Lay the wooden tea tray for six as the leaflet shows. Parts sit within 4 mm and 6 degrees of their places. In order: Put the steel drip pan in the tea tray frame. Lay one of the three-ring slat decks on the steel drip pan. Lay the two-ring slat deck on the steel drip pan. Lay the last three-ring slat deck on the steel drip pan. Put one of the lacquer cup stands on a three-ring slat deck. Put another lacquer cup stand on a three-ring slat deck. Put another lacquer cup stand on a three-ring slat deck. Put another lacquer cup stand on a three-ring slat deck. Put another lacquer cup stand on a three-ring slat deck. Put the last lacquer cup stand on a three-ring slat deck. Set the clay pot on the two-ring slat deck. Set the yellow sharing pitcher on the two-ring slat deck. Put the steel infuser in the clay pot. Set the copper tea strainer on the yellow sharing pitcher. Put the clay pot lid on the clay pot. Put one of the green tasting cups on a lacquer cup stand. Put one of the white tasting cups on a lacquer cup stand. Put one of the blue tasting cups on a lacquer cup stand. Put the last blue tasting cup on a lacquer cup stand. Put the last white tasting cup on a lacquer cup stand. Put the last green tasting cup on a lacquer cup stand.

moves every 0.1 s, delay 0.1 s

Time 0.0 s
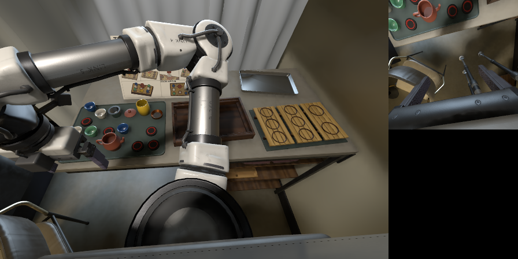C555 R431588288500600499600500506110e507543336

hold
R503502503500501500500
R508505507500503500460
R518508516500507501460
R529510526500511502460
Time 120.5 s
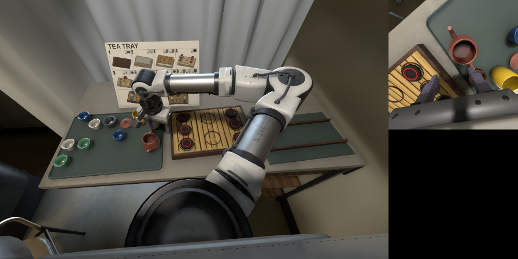C555 R466631344500600500404499529067e553560323

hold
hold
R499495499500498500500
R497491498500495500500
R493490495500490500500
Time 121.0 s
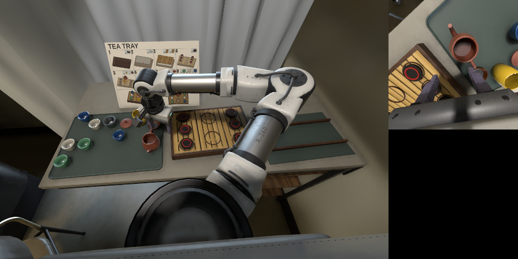C555 R466630344499600500404499529067e554560322

R490493493500485500519
R487496492500482500500
R487499492500480500500
R486501491500479499500
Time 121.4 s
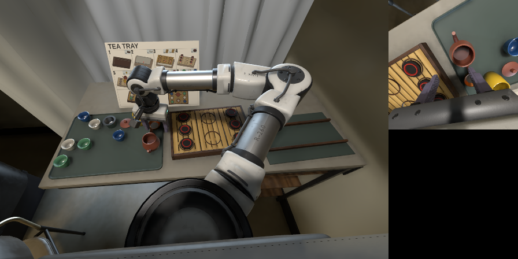C555 R463627342499600500401499511067e551559323

R487503491500480499500
R487506491500481500500
R488508492500483500500
R491509494500487500500
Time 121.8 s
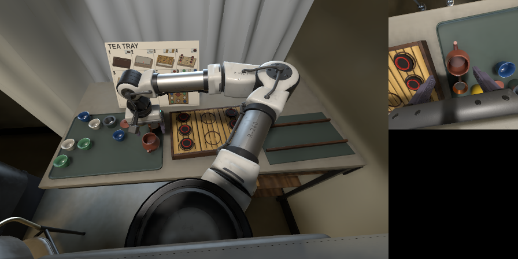C555 R457628338500600500402500482086e546559327

R494509497500492500500
R498506498500496500500
hold
R500500500
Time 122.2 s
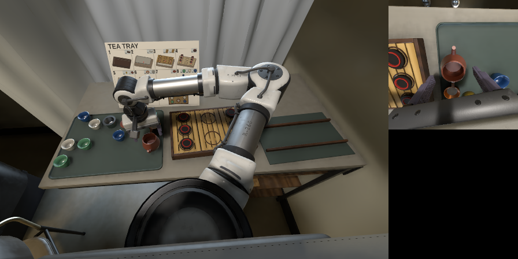C555 R454631336500600500405500469086e544561329

hold
R500501501
R500507501
R500516501500500501500
R500528501
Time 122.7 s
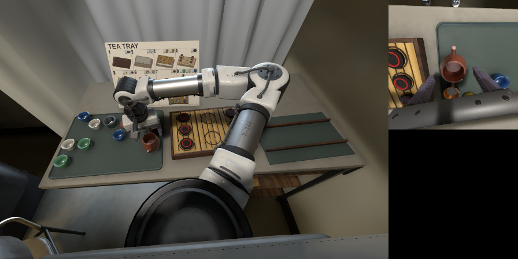C555 R454633337500600500405500469086e544563329

R500535500
R500530500
R500519500
R500508500
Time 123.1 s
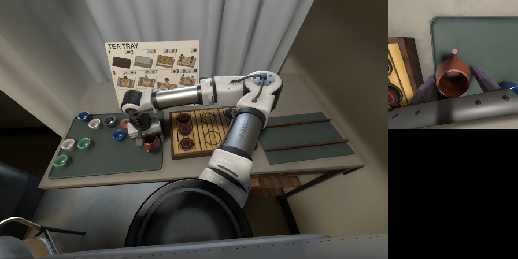C555 R454644337500600500405500469086e543568330

hold
hold
R500500500500500500480
hold
hold
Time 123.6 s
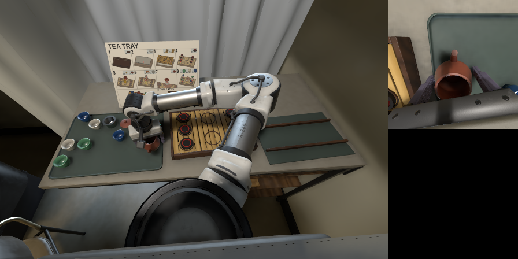C555 R454647337499600500405500469084e543569330

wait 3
R500500500500500500494
hold
hold
R500496500500502500500
R500493500500504500500
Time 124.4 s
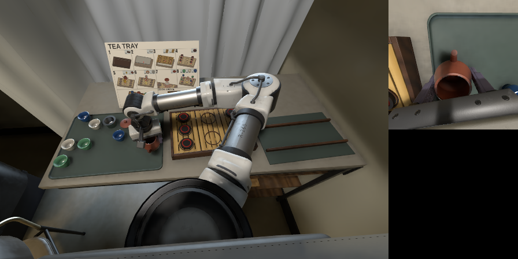C555 R454647337499600500405499469071e543569330

R500492500500509500500
R500493500500514500500
R500495500500517500500e500501500
R500497500500519500500e500503500
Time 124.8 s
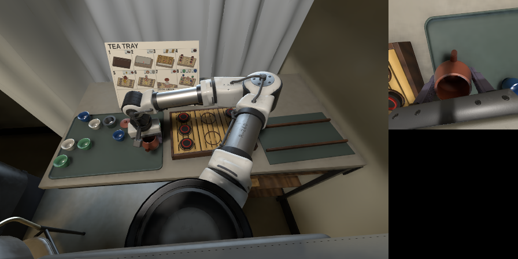C555 R454644337499600500402499480071e543568330

R500498500500519500500
R500499500499519500500
R500497500499519500500
R500498500500520500500
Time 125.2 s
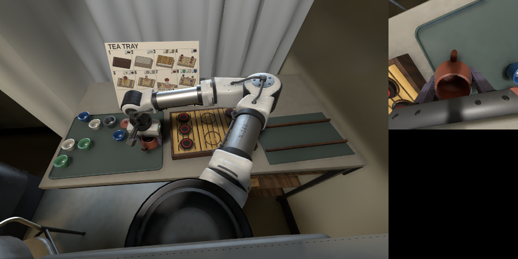C555 R454643337500600500400500507071e543569330

R500498500500520500500
R500498500500519500500
R500498500500519500500
R500498500500519500500
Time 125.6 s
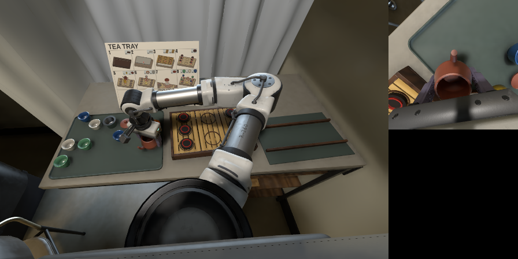C555 R454643337500600500406500535071e543569330

R500498500500519500500
R500498500500519500500
R500499500500519500500
R500499500500519500500
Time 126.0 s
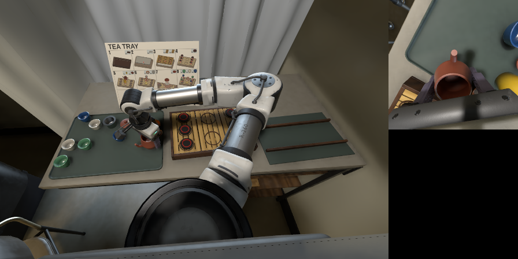C555 R454642337500600500421500562071e543569330

R500498500500519500500
R500498500500519500500
R500498500500519500500
R500498500500517500500
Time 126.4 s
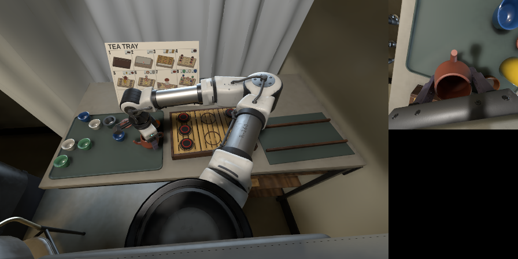C555 R454642337500600500441500581071e543568330

R500498500500512500500e500504500
R500499499500508500500
hold
hold
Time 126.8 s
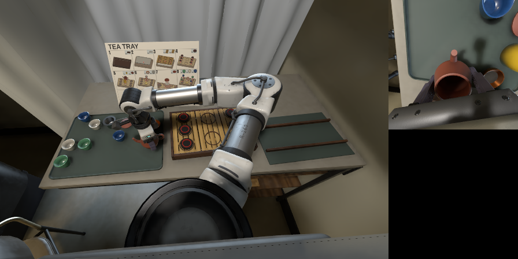C555 R454641337500600500455500589071e544569330

hold
R502493501
R506485503
R518478509500501500500
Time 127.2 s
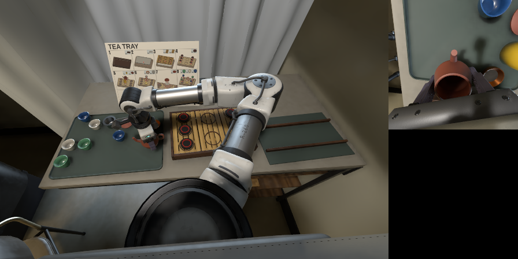C555 R455640337500600500455500589071e544569329

R532477516500502500500
R543481522
R549486524500502500500
R551491526500502500500
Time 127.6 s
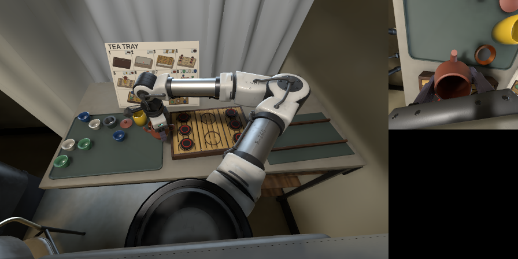C555 R468632344500600500457500590071e554564322

R551494526500502500500
R551497526500502500500
R551499526500502499500
R551501526500502499500e519504477
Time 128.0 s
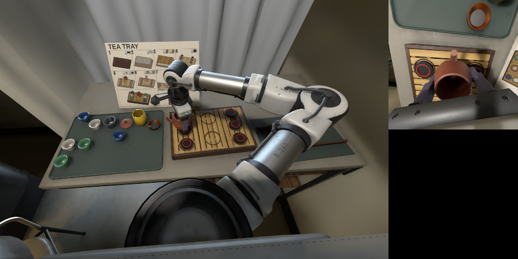C555 R490630354499600500460500592071e567563310

R551503526500502500500e515506480
R548506525500502500500e514508482
R544509522500502500500
R531511516
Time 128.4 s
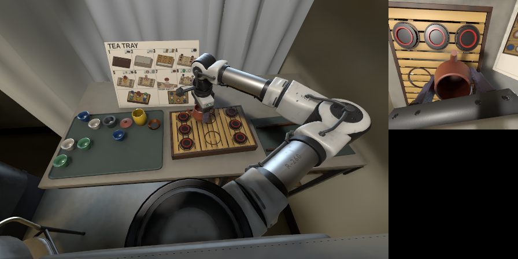C555 R512632366499600499463500593071e574566300

R519511509501501499500
R507506504
hold
hold
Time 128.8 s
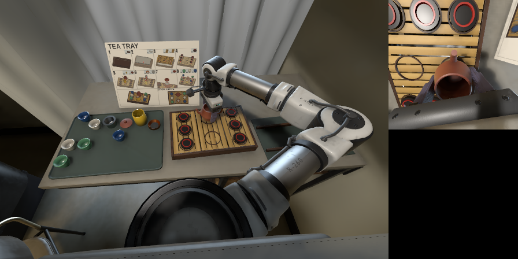C555 R517635368500600500463500593071e575567299

R500503500
R500508500
R500510500
R500508500
R500504500
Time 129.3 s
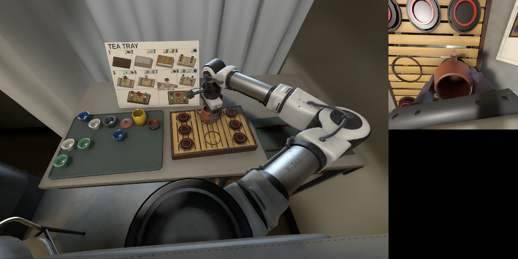C555 R517638368500600500463500593071e575569299

R500502500500500500510
R500501500500500501509
hold
hold
